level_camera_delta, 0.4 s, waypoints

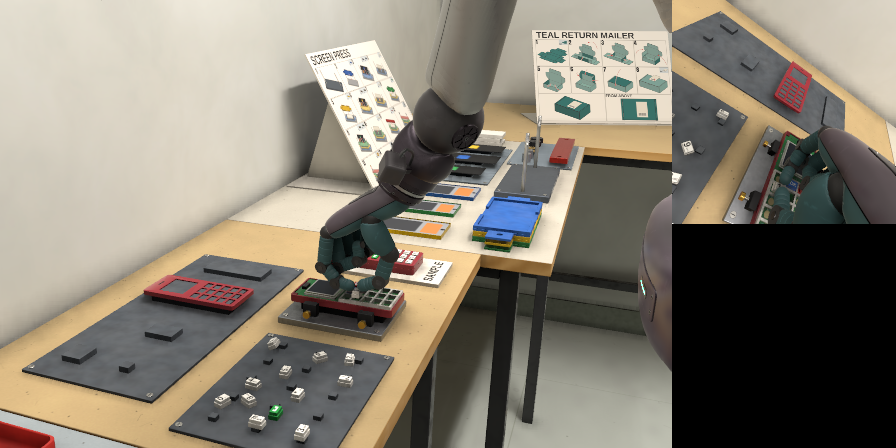R 27 351 795, 6 99 -8, -90 9 42, 0, tips 18 35 107, 19 53 108, 7 45 63, -10 43 56, -22 42 51. Base. Camera 385, 0 31 95, 100 -1 0

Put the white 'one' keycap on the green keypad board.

R500505501511500504500t500505497i501495497m500500500r500500500l500500500
